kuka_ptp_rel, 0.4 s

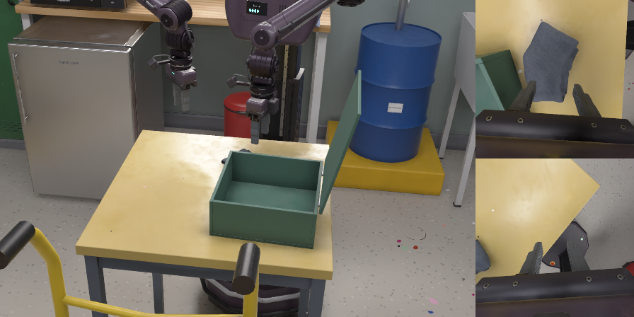R joints 108 62 -128 140 -69 -11 23, 290 -223 111, 0 1 -100, -65 -76 -1, 39. L joints 113 13 -130 111 -51 10 -96, 399 51 107, 0 0 -100, -99 16 0, 60. Torso joints 781. Base. Camera 1818 367 862, -84 -22 -50, -27 96 3

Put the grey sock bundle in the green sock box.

R: PTP_REL {A1 0.04, A2 -0.08, A3 0.06, A4 0.00, A5 -0.05, A6 0.10, A7 0.09}
L: PTP_REL {A1 -8.85, A2 -1.16, A3 -1.27, A4 -6.43, A5 0.83, A6 -5.04, A7 1.96}
L: GRIP(57.3)
